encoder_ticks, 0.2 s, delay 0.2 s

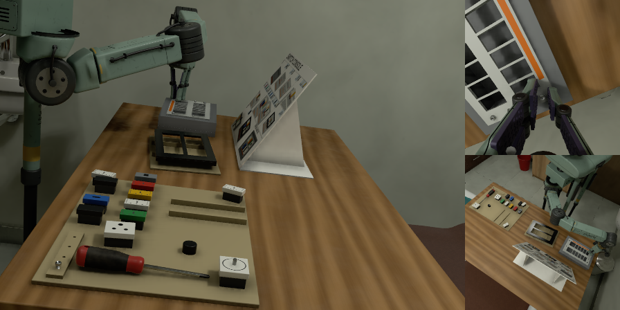R joints -44 106 -91 71 -75 94 35, 328 606 68, 1 1 -100, -99 17 0, 15. Torso joints 584. Base. Camera 939 -1144 454, -21 93 -29, 95 26 14
1547,3252,1010,2858,1194,3115,2448,15,584,0,0,2048

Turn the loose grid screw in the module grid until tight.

1548,3227,1043,2845,1163,3138,1869,15,584,0,0,2048
